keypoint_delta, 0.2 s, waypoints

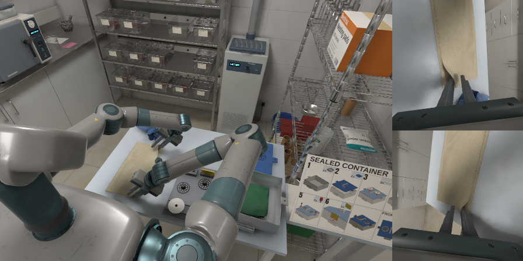R -269 884 540, -61 78 13, 77 62 -16, 20. L -205 885 832, -61 79 13, -77 -62 17, 20. Base. Camera 912, 1 68 74, 100 -2 0

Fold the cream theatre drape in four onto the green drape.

R512480498500499500500499500 L513479497501500500501500500 B500500500
